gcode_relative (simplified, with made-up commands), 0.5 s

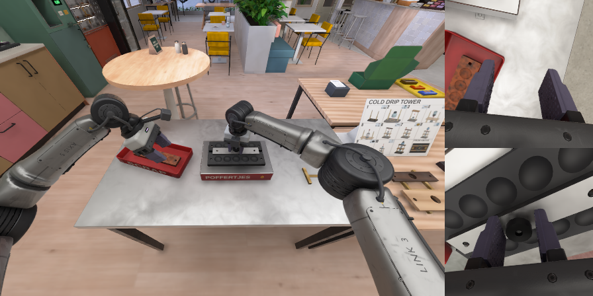R 651 -59 117, 0 0 -100, -29 -96 0, 37. L 549 195 222, 0 -45 -89, -100 -1 0, 54. Base. Head 0 49. Camera 238 0 589, 66 0 -75, 0 -100 0

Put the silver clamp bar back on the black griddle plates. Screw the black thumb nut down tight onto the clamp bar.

T1 G91 G1 X-0.1 Y-0.2 Z-0.3 A0.0 B0.1 C59.0 S36.9
